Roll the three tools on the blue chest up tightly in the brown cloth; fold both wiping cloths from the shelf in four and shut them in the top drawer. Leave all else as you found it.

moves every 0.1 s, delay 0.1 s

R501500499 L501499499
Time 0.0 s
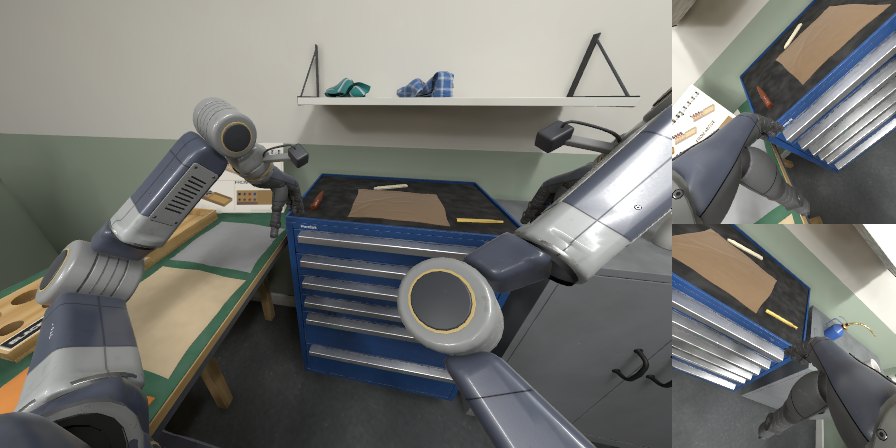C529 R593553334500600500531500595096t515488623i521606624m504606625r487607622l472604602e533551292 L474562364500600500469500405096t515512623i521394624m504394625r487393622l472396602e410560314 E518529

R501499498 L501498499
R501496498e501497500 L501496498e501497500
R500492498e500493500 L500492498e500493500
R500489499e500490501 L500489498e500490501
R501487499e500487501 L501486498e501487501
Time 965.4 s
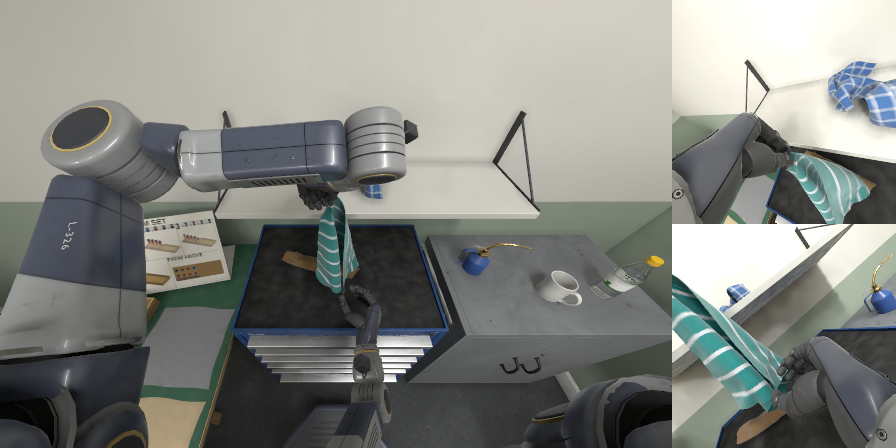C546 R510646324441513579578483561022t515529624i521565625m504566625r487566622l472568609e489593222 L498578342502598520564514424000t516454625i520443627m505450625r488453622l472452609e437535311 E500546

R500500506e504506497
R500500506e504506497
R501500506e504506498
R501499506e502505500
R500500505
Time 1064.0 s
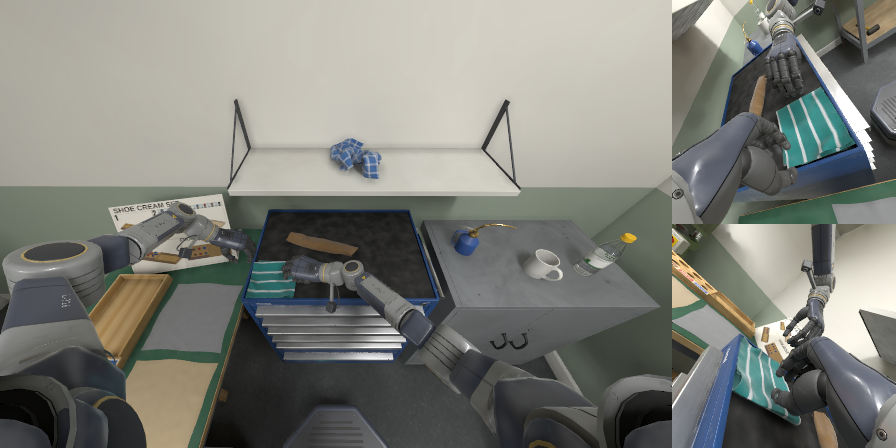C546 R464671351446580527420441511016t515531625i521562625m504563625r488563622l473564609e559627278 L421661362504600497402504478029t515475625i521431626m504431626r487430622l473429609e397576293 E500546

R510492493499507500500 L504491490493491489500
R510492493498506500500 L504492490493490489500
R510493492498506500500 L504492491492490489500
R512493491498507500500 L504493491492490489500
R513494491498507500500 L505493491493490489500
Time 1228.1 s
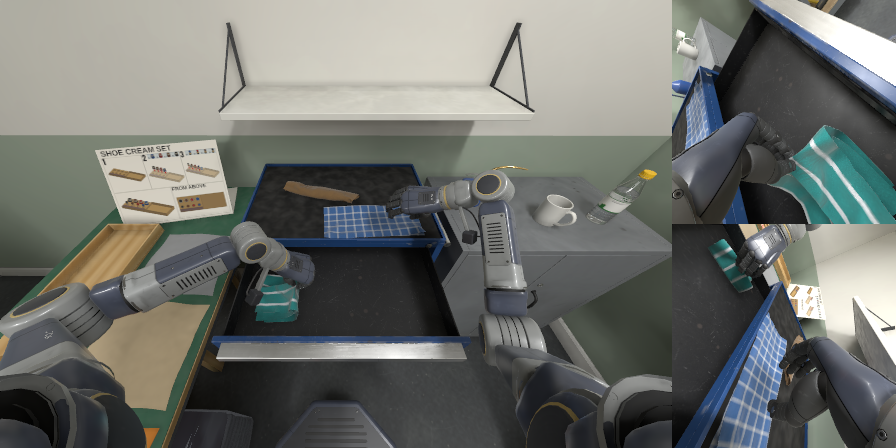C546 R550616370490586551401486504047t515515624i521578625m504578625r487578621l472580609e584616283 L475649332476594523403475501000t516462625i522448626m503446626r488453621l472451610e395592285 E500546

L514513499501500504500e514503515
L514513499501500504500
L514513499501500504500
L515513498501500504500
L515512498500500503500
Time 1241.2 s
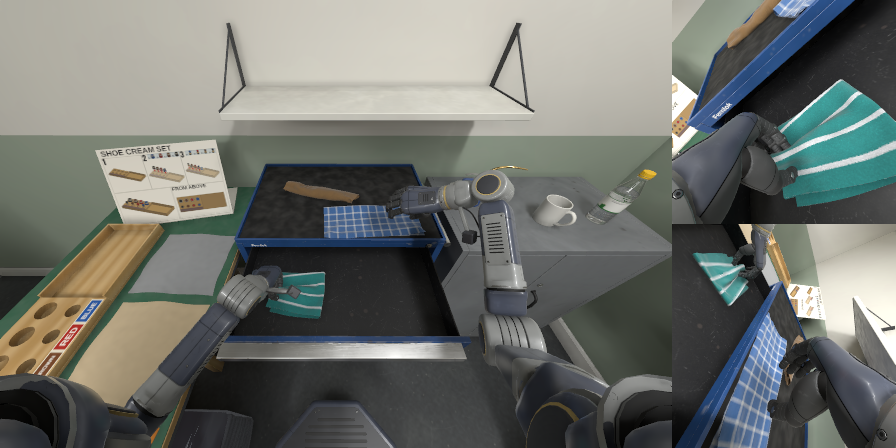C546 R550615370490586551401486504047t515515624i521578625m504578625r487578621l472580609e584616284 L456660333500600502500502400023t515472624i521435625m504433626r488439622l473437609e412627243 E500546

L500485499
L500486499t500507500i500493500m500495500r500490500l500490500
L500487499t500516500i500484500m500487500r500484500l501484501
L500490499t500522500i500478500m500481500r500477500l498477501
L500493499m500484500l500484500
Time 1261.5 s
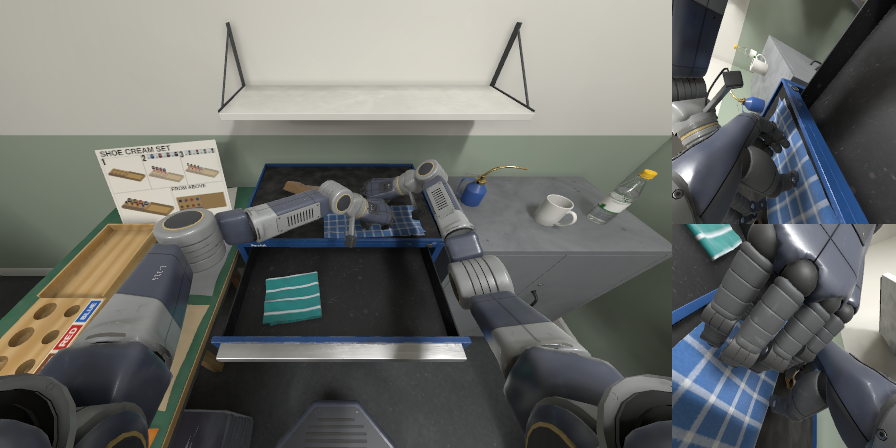C546 R532631401490586550401489497034t515522625i521571626m504571626r487572622l472574609e570598304 L533632373507590542400509497034t515478624i521429625m504428625r488428622l472426609e437578314 E500546

hold
hold
R499499498
R499500498 L500500499
R499501498 L500502499
R499503498 L500504498
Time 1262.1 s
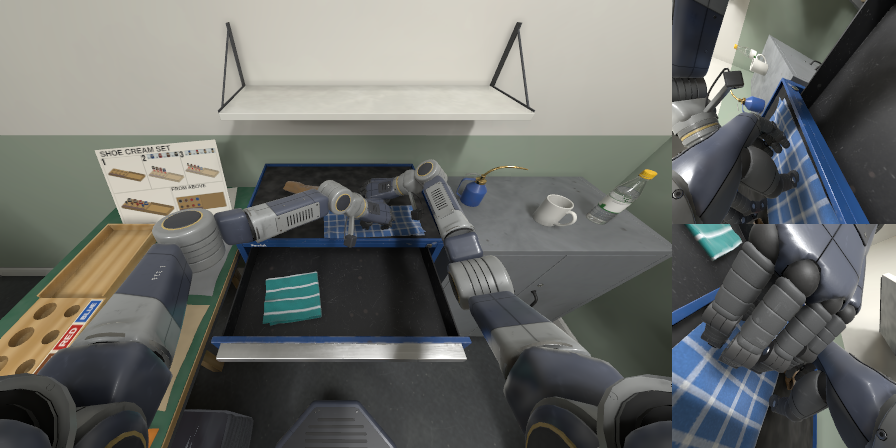C546 R532632401490586550401490497034t515522625i521571626m504571626r487572622l472574609e570599304 L533632374507590542400509497034t515478624i521429625m504428625r488428622l472426609e437578314 E500546

R499506499500500499500 L500506498500500501500
R499508499 L500507498
R499507498 L500508499500500501500
R499506498 L499507499
R499504498501500499500 L500504498
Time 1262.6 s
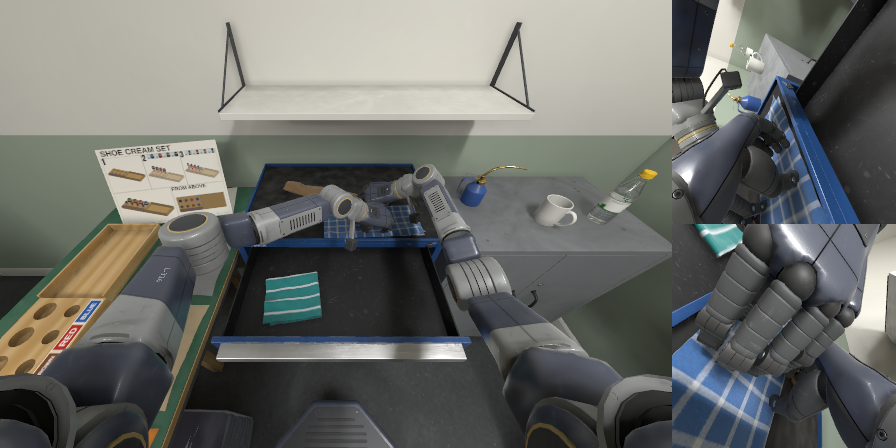C546 R532636401490586550400490497034t515522625i521571626m504571626r487572622l472574609e569600304 L533636374506591542400508497034t515478624i521429625m504428625r488428622l472426609e438580313 E500546

R499502498 L500502498
L499501498500500501500
Rt501500500 L499501499
hold
Rt502500500
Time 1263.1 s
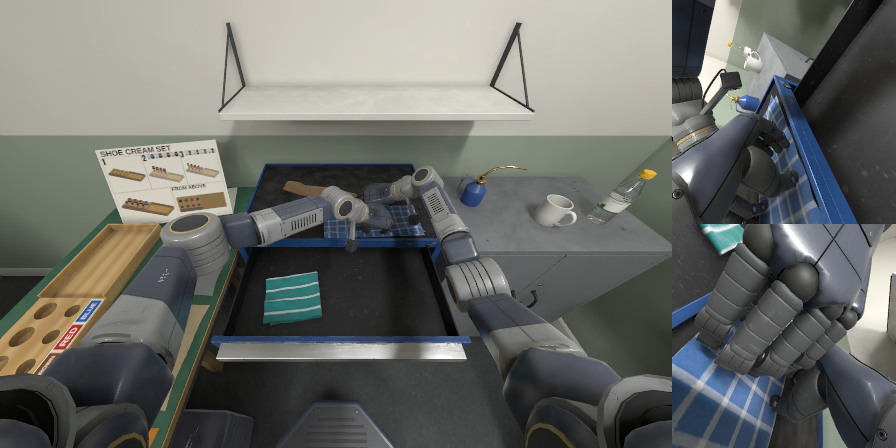C546 R532636401491586550400491497034t514522624i521571626m504571626r487572622l472574609e569600304 L533636374505591542400507497034t514477624i521429625m504428625r488428622l472426609e439580314 E500546

Rt501506500i500494500m500494500r500495500l500495500 Lt501495500i500504500m500504500r500506500l500505500
L499501499500500499500
R500500499500500501500i500493500m500494500r500495500l500495500 Lt501495500m500504500r500506500l500505500
Rt501505500i500493500m500494500r500495500l500495500 L500501498500500499500t501496500i500504500m500504500r500506500l500505500
R500500499500500502500t501505500i500493500m500494500r500495500l500495500 L500501498500500498500t501496500m500504500r500506500l500505500
Rt501505500i500492499m500494500r500495500l500495500 L499500499500500498500t501496500i501504500m500504500r500506500l500505500e498501499
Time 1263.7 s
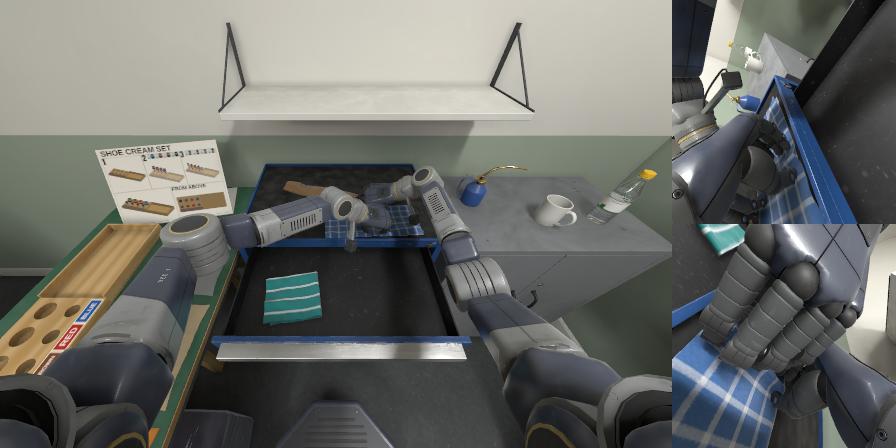C546 R532636402490586550401490497019t515529625i521563626m504563626r487565622l472567609e569600304 L533636374506590542400508497024t514473624i520433625m504434625r488436622l472433609e438581313 E500546

R500501498499500502500t500505500i500492499m500494500r500495500l500495500 L499500499500500498500t501495500i501504500m500504500r500506500l500505500
R500501498499500503500t500505500i500492500m500494500r500495500l500495500 L499501499500500497500t501496500i500504500m500504500r500506500l500505500
R500500499500500503500t501506500i500494500m500494500r500494500l500495500 L499501499500500496500t501495500i500504500m500504500r500506500l500505500
R500501499500500503500t501506500i500492499m500494500r500494500l501495500 L499500499500500497500t502495500i500505500m500504500r500506500l501505500
R500501499500500503500t500506500i500492498m500494500r500494500l501495500 L500500499500500497500t502495500i500505500m500504500r500506500l501505500
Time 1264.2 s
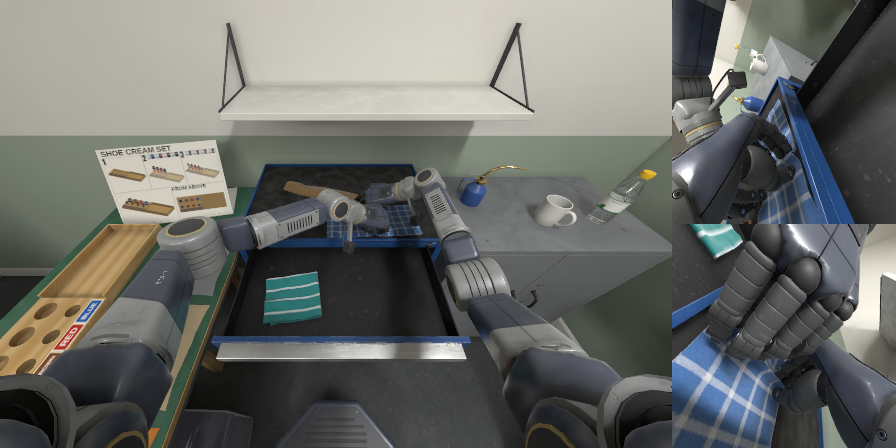C546 R532636402485586550401485497004t515535625i521554627m504554626r487557622l472559609e569600304 L533637374511590542401513497013t513467624i521438625m504440625r488445622l472441609e436582313 E500546

R501501499500500502500t500507499m500494499r500494500l500495500 L500501498500500497500t501495500i500505500m500504500r500506499l500505500
Rt500509499r500494500l500495500 L500501498500500498500t501495500i500505500m500504500r500505499l500505500
R500501499500500501500t501512496i499493497m500495497r500495500l500494500 Lt501495500i500506500m500504500l500505500
Rt502520493i498489496m501493496 Lt502495500i500507500m500504501l500505500
Rt503527489i497485494m501490495 Lt501494500i500508499m500505500
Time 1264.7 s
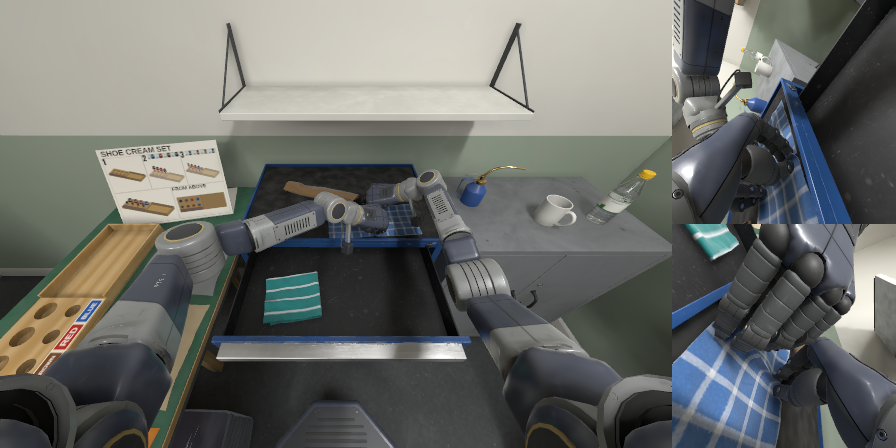C546 R532636402483585550402482497000t514537626i522550626m503551627r487548622l472551609e569600304 L533636374514589543401517497001t514461625i521444626m504446625r487453621l472449609e436584312 E500546

Lt501493500i500509498m500505500
Lt501492499i500506498m500507499
Lt502489496i499510497m500504498
Lt503478492i498514494m501508496
Lt504470489i498517493m501510495
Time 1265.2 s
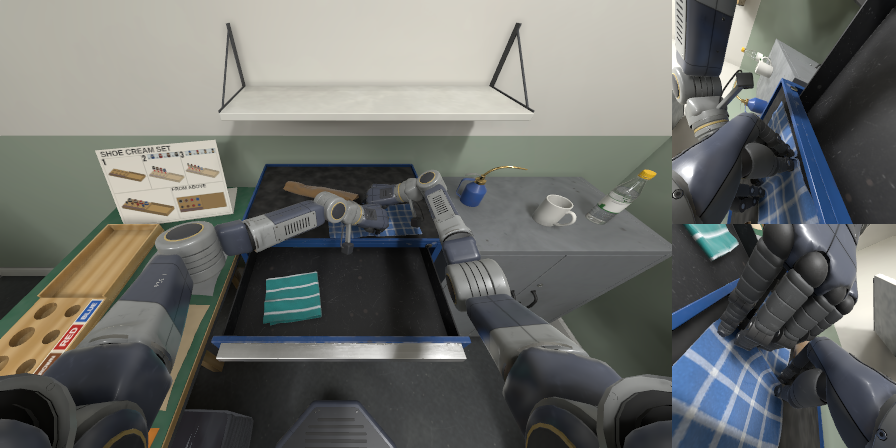C546 R532637401483585550402481497000t512538625i517550625m503551627r487547622l472549609e569600304 L533636374514589543401517497000t513461626i521448626m504448627r487453621l472452609e436584312 E500546

Lt504471489
hold
hold
R499497499 L499498499
R499494499 L499495499
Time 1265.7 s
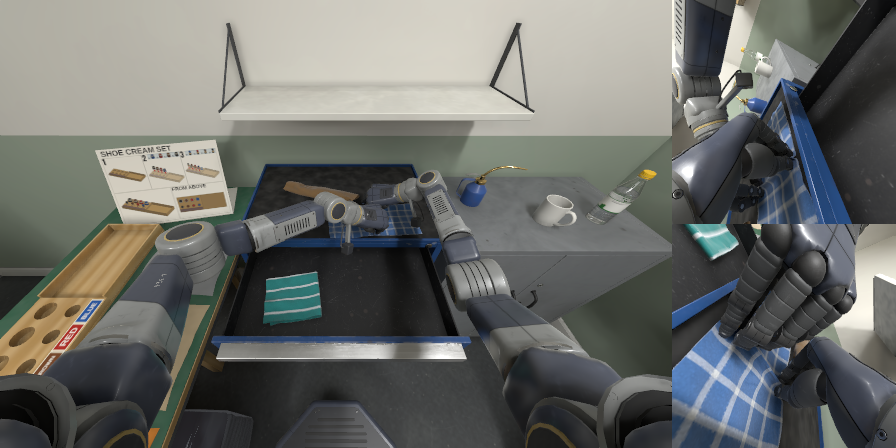C546 R532636401483585550402482497000t512538625i517550625m503551627r487547622l472549609e569600304 L533636374513590542401516497000t513459626i519447626m503448627r487453621l472452609e435584312 E500546

R500490499t504521493i503489496m501492496 L499491499
R500487498t504515495i503492497m501494497 L499487498
R499485497 L500485498
R499485498 L500484498
R500486499 L500485499
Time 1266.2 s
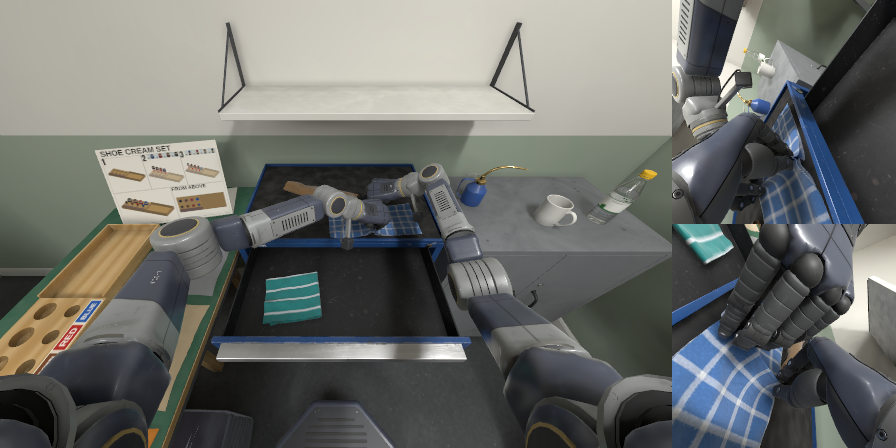C546 R532630401483585550402482497000t514537626i521549625m504547625r487547622l472549609e570599304 L533630373513590542401516497000t513459626i519447626m503448627r487453621l472452609e434581312 E500546

R500486499 L499487499e500492502
R499489498 L500490498e499493501
R499493498 L500493499e501497501
Re502495502 Le501500500
hold
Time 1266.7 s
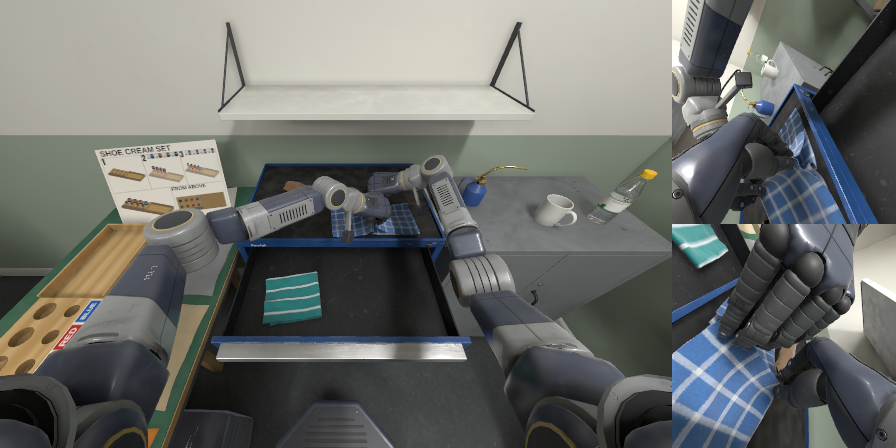C546 R532625401483585550402482497000t514537626i521549625m504547625r487547622l472549609e571598305 L533625374513590542401516497000t513459626i519447626m503448627r487453621l472452609e434577313 E500546

L499499498
hold
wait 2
R500501498 L500501499
R500503498 L501503499
R501505498 L502505498
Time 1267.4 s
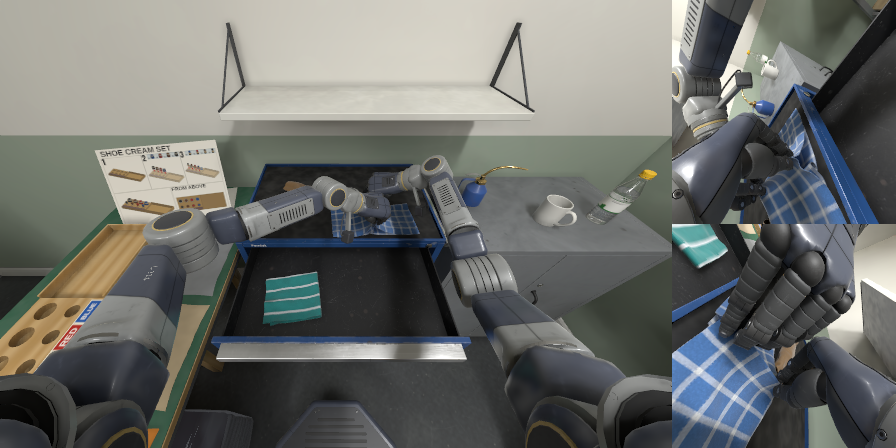C546 R532626401483585550402482497000t514537626i521549625m504547625r487547622l472549609e571598305 L533626374513590542401516497000t513459626i519447626m503448627r487453621l472452609e434578313 E500546

R502506498 L502507498
R502507498 L501508498
R502508499 L501507499
R501506499 L501505499
R500503499 L501504499
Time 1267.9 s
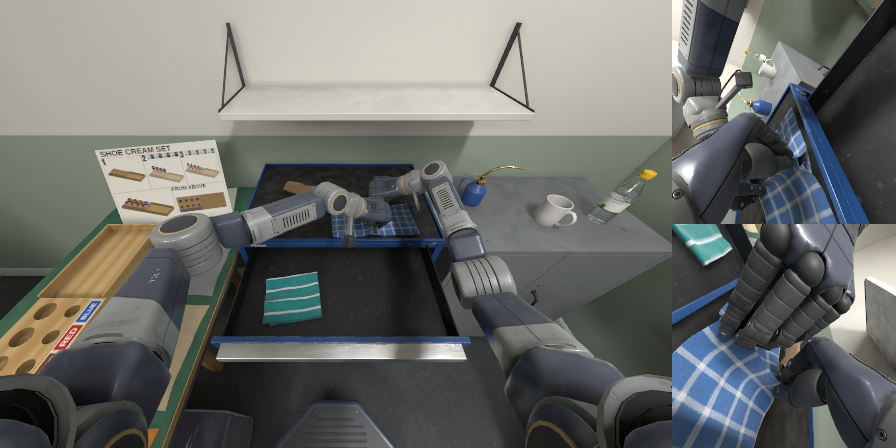C546 R533630401482585549402481497000t514537625i521549625m504547625r487547622l472549609e571599304 L534630374513590542401516497000t513459626i519447626m503448627r487453621l472452609e436580313 E500546

R500501498
hold
hold
L499499498
hold
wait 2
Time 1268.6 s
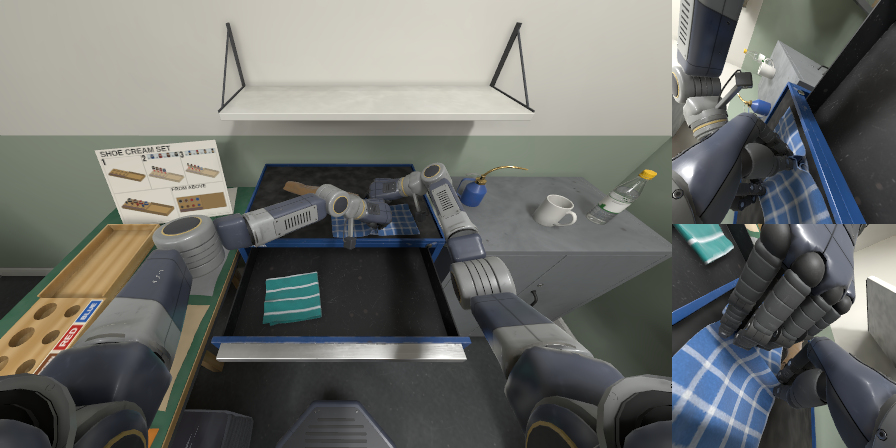C546 R533631401482585550402481497000t514537625i521549625m504547625r487547622l472549609e571599304 L534631374513590542401516497000t513459626i519447626m503448627r487453621l472452609e436581313 E500546

Lm501510495l500499500
Rt502508497i500501500m500504500r500506500l499506501 Lt504484494i501510496m501503497r499494501l499494501
Rt501495499i501513502m500512500r500513501l498513501 Lt503504498i502494499m500489499r499486501l498484501
Rt501487499i500520501m500522501r499522500l499520500 Lt502516499i501485500m501485499r499476502l500478500
Rt502485499i500518499r500516500l501515500 Lt502521499i500482499m500487499r500484500l501484499
Ri500515498m500513500r501508499l501510499 Lm500488499r501492499
Rt500495500i500508499r501505499l501507499 Lt500508499i500494499m500494499r501496499l501495499
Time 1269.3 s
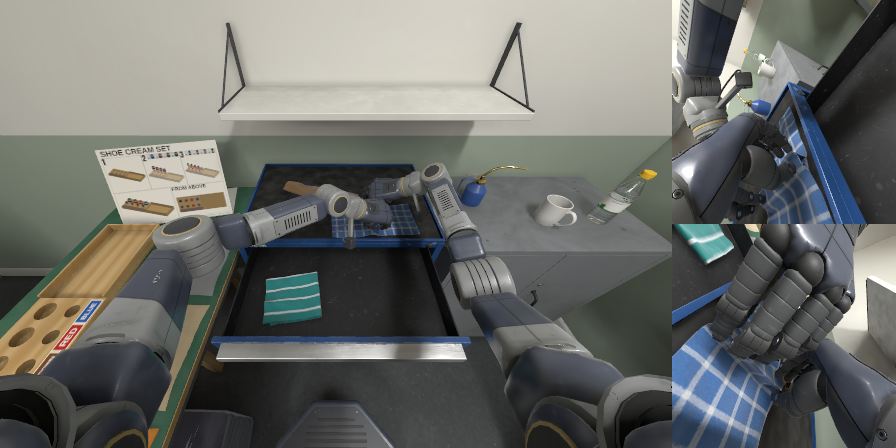C546 R533631401483585550402481497027t515525624i521565625m504568626r487568622l472568610e571599304 L534631374513590542401516497026t515474625i521432626m504434626r487432622l472430610e436581313 E500546

Lt500501500i500499500m500496500
hold
hold
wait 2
R499498498 L500498498
R499497498 L500497499
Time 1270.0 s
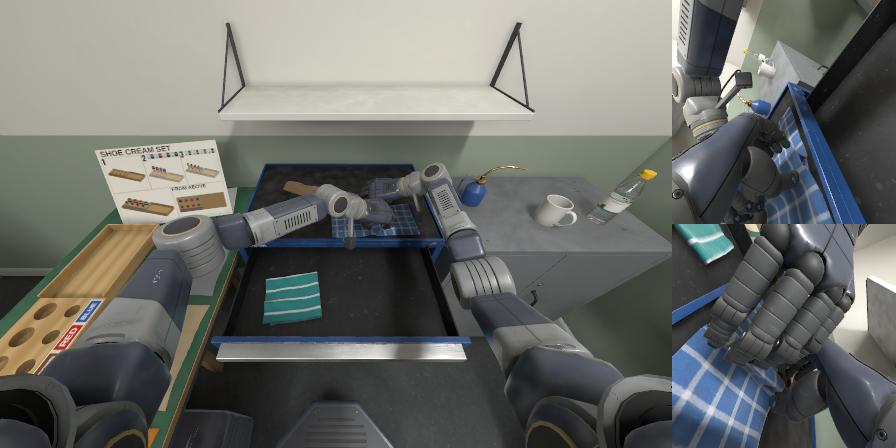C546 R533631401482585550402481497035t515522624i521571625m504571625r488571621l472574609e571599304 L534631374513590542401516497034t515478624i521429626m504428625r487429622l472426609e436581313 E500546

R500495498 L499495499
R499488499 L498488498
R497481499 L497481498
R490481498499500498500 L491481499499501501500e496490502
R483485498497501496500 L484485500497502501500e492492500
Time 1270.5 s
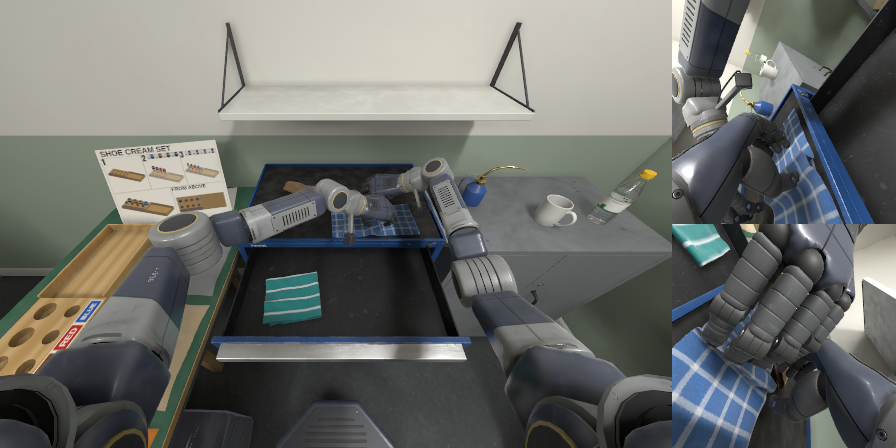C546 R532625401483585549402482497035t515522624i521571625m504571625r488571621l472574609e571597305 L533625373513590542401516497034t515478624i521429626m504428625r487429622l472426609e434577313 E500546

R476490498497501495500 L478490500496502501500
R473494498497501496500 L475495501496501502500
R473497498497501496500 L474498500497501502500
R474497498498500496500 L475498500497502502500
R474498498498500497500 L475498499497502502500
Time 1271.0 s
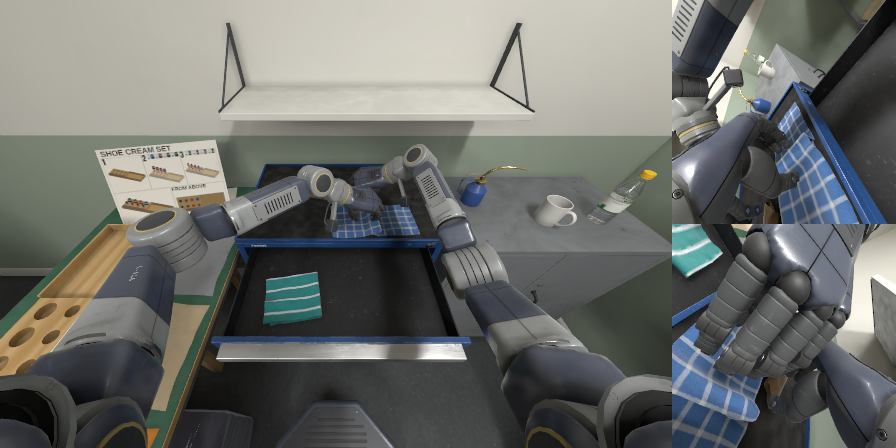C546 R520622401491589544400490500035t515522624i521571625m504571625r488571621l472574609e564593308 L521622374512593536401513499034t515478624i521429626m504428625r487429622l472426609e427577311 E500546

R474499498498501497500 L475499500497501501500e488500496
R474502498 L475503500
R475507498 L476507499
R478511499 L478511498
R480513498 L480513499
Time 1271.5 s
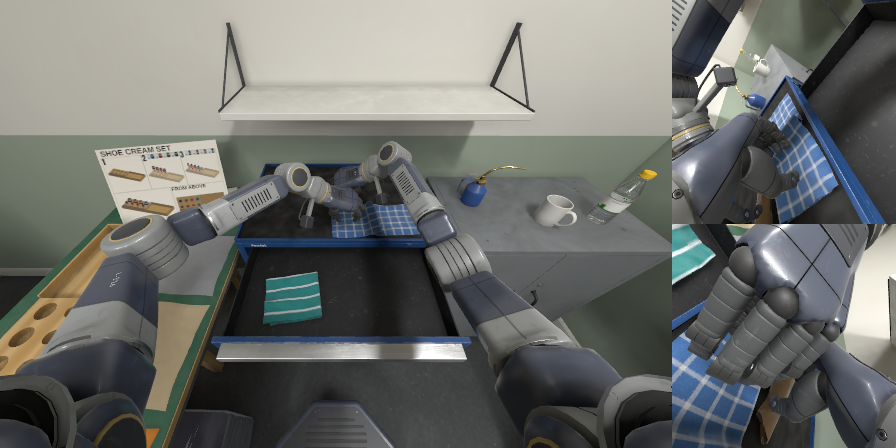C546 R506624401495590542400494501035t515522624i521571625m504571625r488571621l472574609e556591310 L507624374511594533401512500034t515478624i521429626m504428625r487429622l472426609e418580307 E500546

R483513498 L483514499
R487513498 L486513499
R491509498 L491509499e497503498
R495505498 L495505498
R498501498
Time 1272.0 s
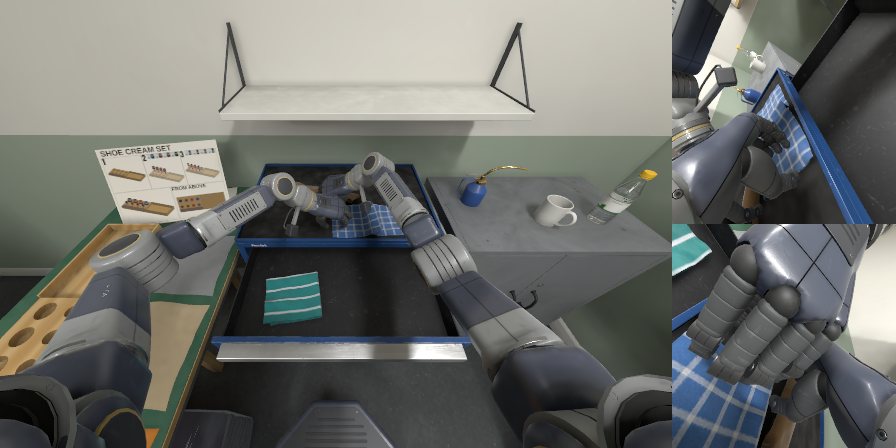C546 R498630401495590542400494501035t515522624i521571625m504571625r488571621l472574609e552591310 L500630374511594533401512500034t515478624i521429626m504428625r487429622l472426609e415583304 E500546

L500500499
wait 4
R501499498
R502499498 L501499499
hold
hold
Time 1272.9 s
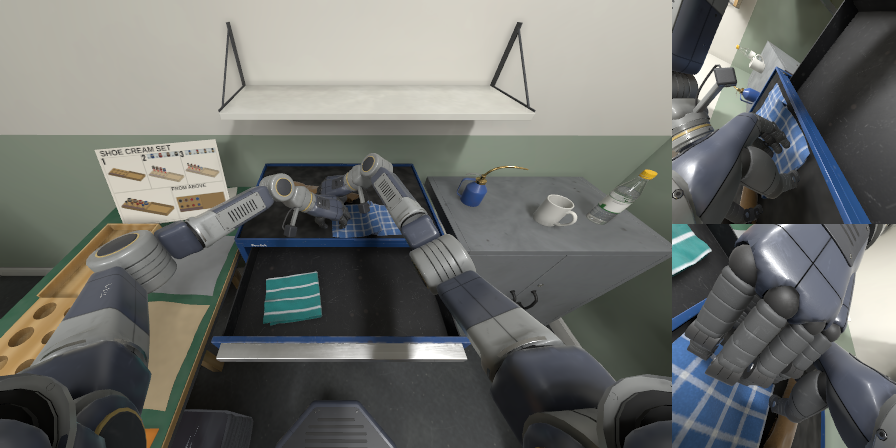C546 R498630401494590542400494501035t515522624i521571625m504571625r488571621l472574609e552591310 L499631374511594533401511500034t515478624i521429626m504428625r487429622l472426609e415583305 E500546

hold
R500501497 L501501498500500501500
R500503497 L500503499501500501500
R500505497500500499500 L500506499502500501500
R499507497 L500508499502500502500
R499508497500500499500 L500508500502500502500
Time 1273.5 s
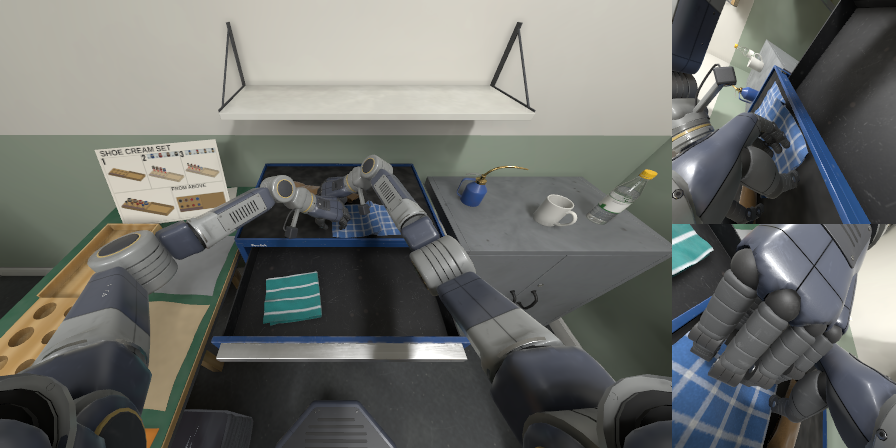C546 R497633401495590542400494501035t515522624i521571625m504571625r488571621l472574609e551592310 L499633374509593534400510500034t515478624i521429626m504428625r487429622l472426609e415584304 E500546

R500507497 L500507500502500501500
R500506497 L500506499502500501500
R500504497500500499500 L500504499502499501500
hold
hold
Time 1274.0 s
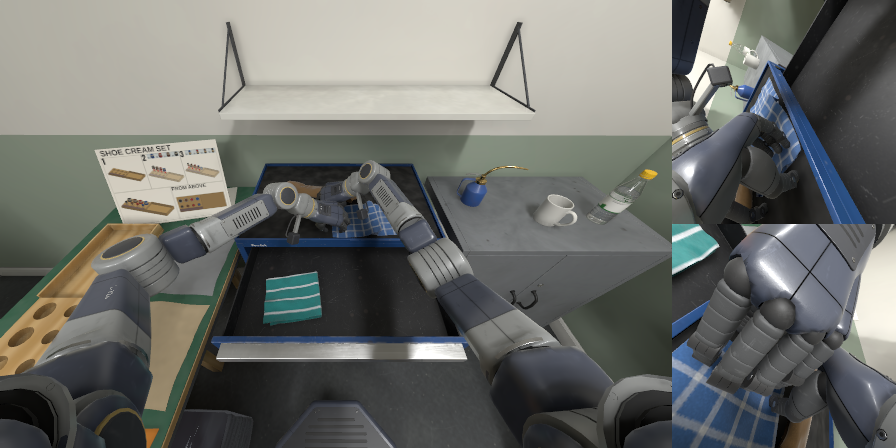C546 R497636400497591542400496501035t515522624i521571625m504571625r488571621l472574609e551593309 L499636375507592537400507500034t515478624i521429626m504428625r487429622l472426609e415585304 E500546

hold
R501500499t500505500i500496500m500496500r500497500l500495500 L501501499500500499500t500495500i500505500m500504500r500505500l500505500
R503500498t500506500i500495500m500495500r500496500l500494500 L502501499500500497500m500505500r500506500l500506500
R504500498t500506500i500495500m500495500r500496500 L503501499500500497500t500494500i500506500m500505500r500506500
R504500499500500501500t500505500i500495500m500495500r500496500l501495500 L504501499500500498500t501495500i500506500m500505500r500506500l500505500
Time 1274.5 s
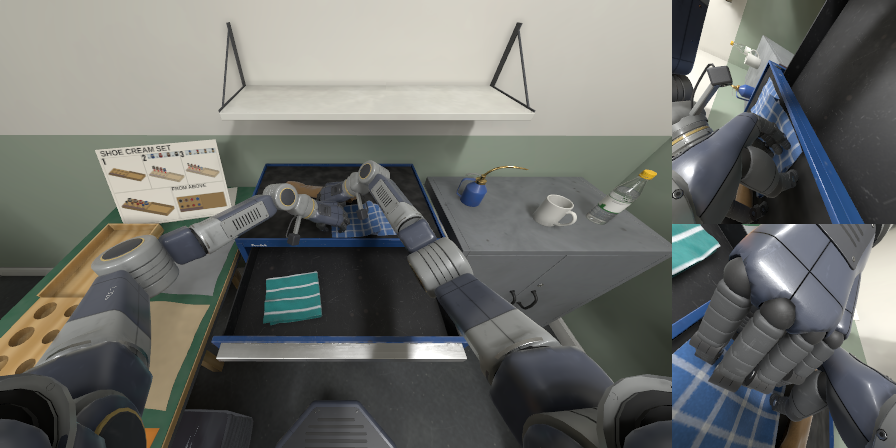C546 R498636400496591542400496501027t515526624i521568625m504567625r488568621l472569609e551593309 L499636375509592538400510500027t514475624i521433626m504432625r487433622l472431609e415586304 E500546

R505500499t500505500i500495500m500495500r500496500l501495500 L504501499500500498500t501495500i500506500m500505500r500506500l500505500
R505500498500500501500t500504500i500494500m500495500r500496500l500495500 L504501499500500497500t502495500i500506500m500505500r500506500l500505500
R504500498500500501500t500504500i500494500m500495500r500496500l500496500 L503501499500500496500t502495500i500506500m500505500r500506500l500505500
R504500498500500501500t500504500i500494500m500495500r500496500l500496500 L503501499500500497500t502495500i500506500m500505500r500506500l500505500
R504500498t500505500i500493500m500495500r500496500l500495500 L504501499500500498500t502494500i500506500m500505500r500506500l500505500
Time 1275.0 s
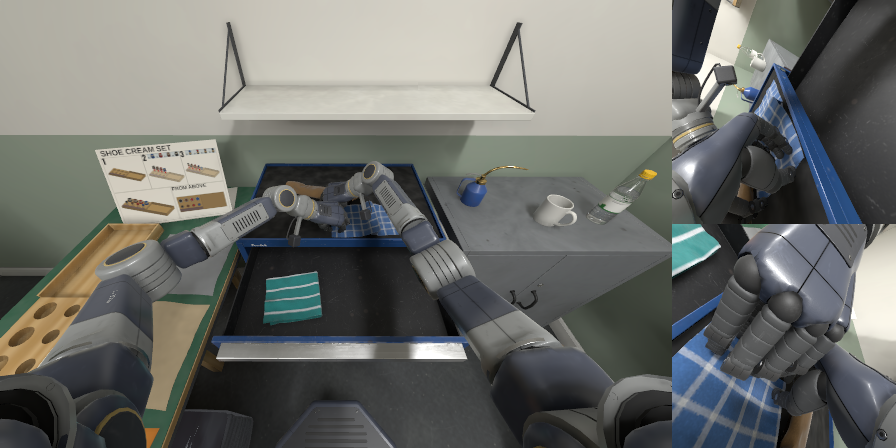C546 R499636400495590542400494501013t515533624i521561626m504560625r488562621l472562609e553594309 L501636375514592538401515500013t513469625i521442626m504440625r487442622l472438609e415589303 E500546

R504500499t500505500i500493500m500495500r500496500 L505501499t502494500i500507500m500505500r500506500l501505500
R504500499t500505500i500492499m500494500r500496500l500495500 L504500499t501494500i500507499m500505500r500506499l501505500
R504501499t500505500i500491499m500494500r500496500l500495500 L503500499t501494500i500507499m500505500r500506499l500505500
Rt500506499i500491498m500494499r500496500l500495500 Lt501493499i500506498m500506499l500505500
R502501498500500500500t501509499m501493499r500496500l500495500 Lt501493500m500506500l500505500
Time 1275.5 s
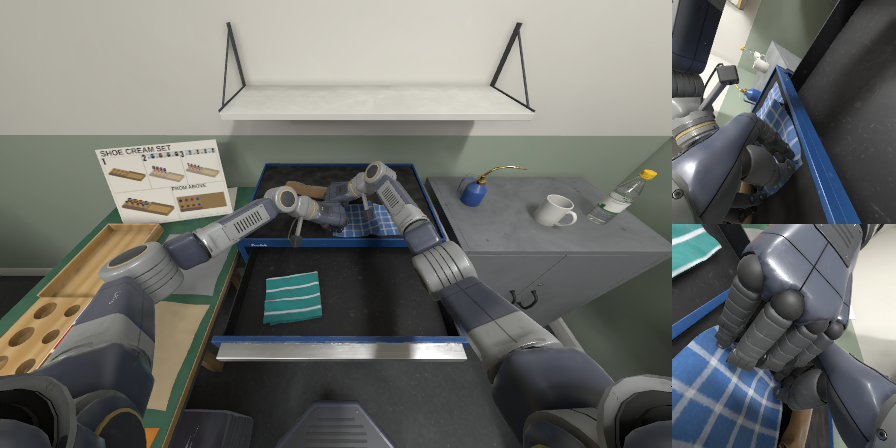C546 R501636400494590542400493500003t514536625i521554627m503554626r488556621l472555609e553595309 L502636375515591538401516500000t514463625i521449626m504447626r487451621l472446609e416589303 E500546

Rt502509497i500494498m501496498r500491500l500495500 Li500502500m500505500l500504500
Rt503517494i499490496m501495497 Lt502488496i499505498m500502499
R501501499t504524491i499486495m500495497 L501500499t503479492i499509496m501504497
Rt504524490i498485494m500494497 Lt503477490i498512495m501505496
Ri498485494
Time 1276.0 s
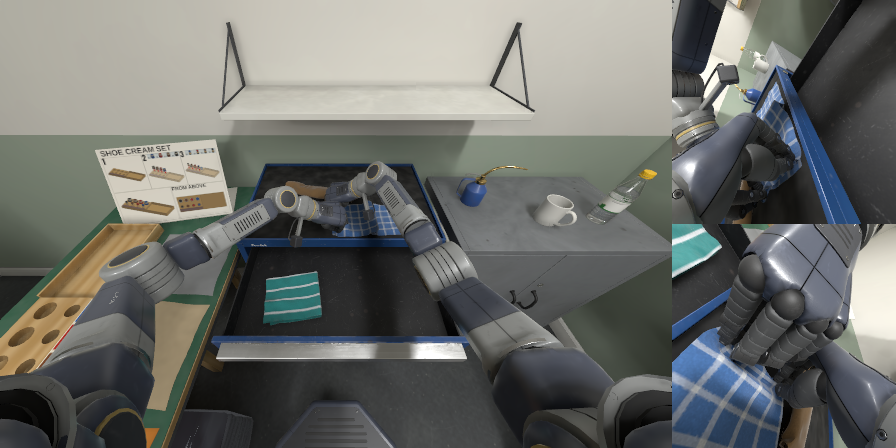C546 R501636400494590542400493500000t513544624i522551626m504549625r488547621l472549609e554595309 L503636375515591538401516500000t513457624i522452625m504450625r487453621l472451609e416589303 E500546

Lt505478491i498512495m500507497
Rt505513495i501491497m501495498
Rt505515494i500490496m501494497 Lt507477491i502513495
Rt505516493
Ri498490496
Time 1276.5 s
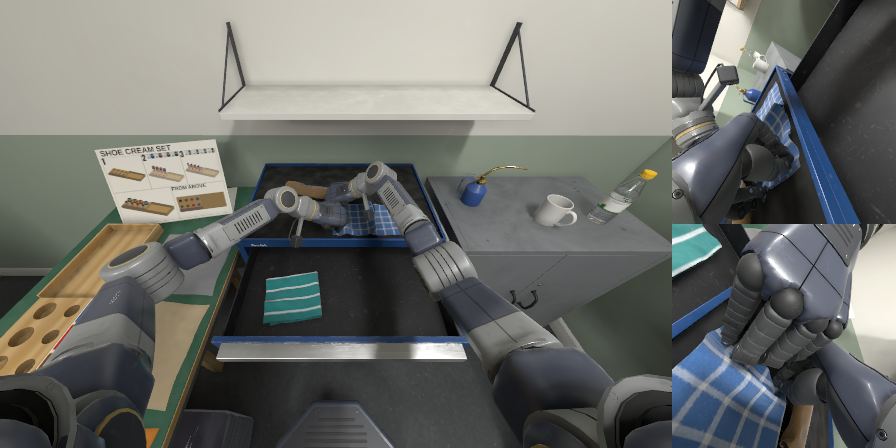C546 R501636400494590542400493500000t512548622i522547624m503550626r488547621l472549609e554595309 L503636375515591538401516500000t512455624i523455624m503450626r487453621l472451609e416589303 E500546

Rt505516493 Li497509496
Rm502493497
hold
hold
Rm501492496
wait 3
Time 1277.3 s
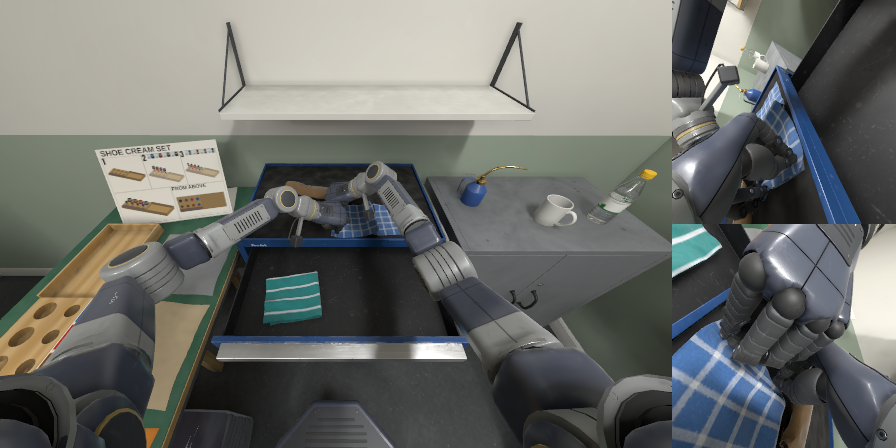C546 R501636400494590542400493500000t513548622i522547625m504550626r488547621l472549609e553595309 L503636375515591538401516500000t513454624i524457623m503450626r487453621l472451609e416589303 E500546

hold
hold
hold
hold
Li496507497
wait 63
R501499498 L500499499
R501497498 L500497499
R500495499 L501495499
R500493499 L501493499
R500493498e502494502 L500493498e501495502
R501494498 L500495498e501496502
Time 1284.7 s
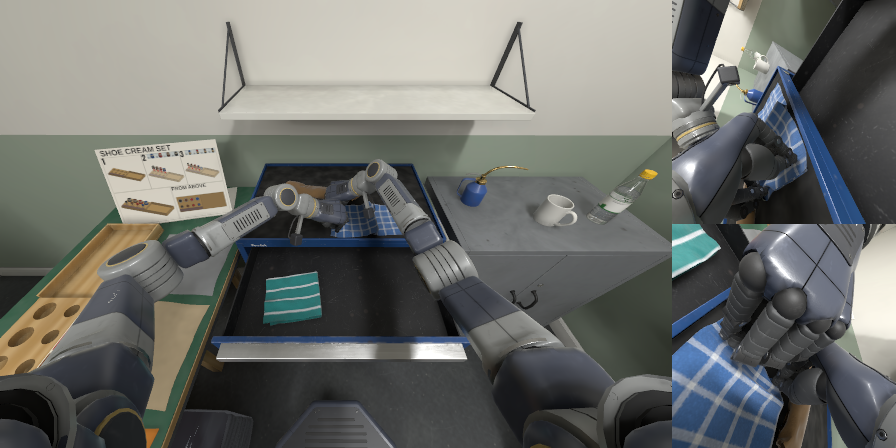C546 R501634400494591542400493500000t513548622i522547625m504550626r488547621l472549609e554594309 L503634375515591538401516500000t513454624i524457623m503450626r487453621l472451609e416588303 E500546

Le502498502
Lt502503501i497493502m501500499r500496500l500496500
L500499499i498493502m501499499
Lt501502500m500500499
hold
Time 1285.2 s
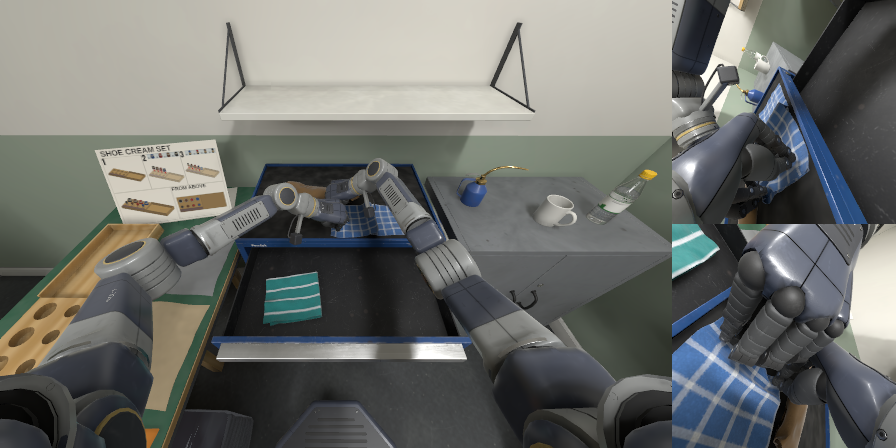C546 R501634400494590542400493500000t513548622i522547625m504550626r488547621l472549609e555594309 L503634375515591538401516500000t512457624i521454624m504448626r487449621l472447609e415587303 E500546

hold
R500499498 Lt502499500i501496501
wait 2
Lt502500500
Li501495502
hold
Lt501500499i502495501
hold
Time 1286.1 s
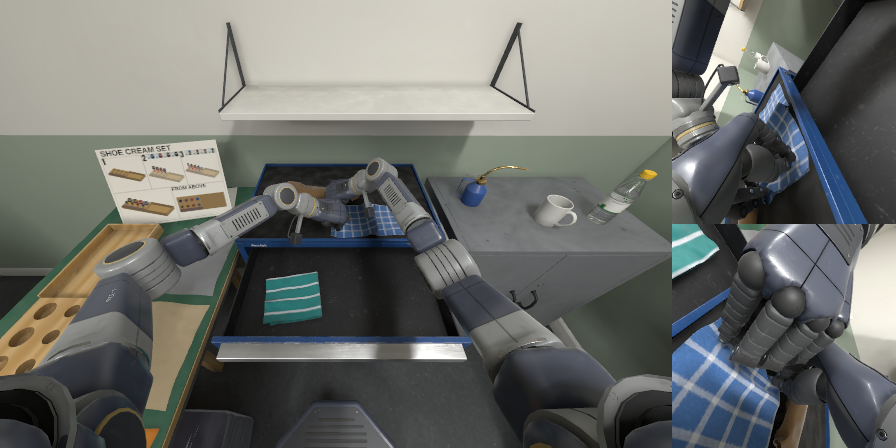C546 R501634400494590542400493500000t513548622i522547625m504550626r488547621l472549609e555594309 L503634375515591538401516500000t512457624i522451625m503448626r487449621l472447609e415587303 E500546

hold
Lt501497499i500498500
Lt501496499i500498500m501502499
hold
hold
Lt501497499
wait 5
Li501497501
Lt500497499
hold
Li501498500
hold
hold
hold
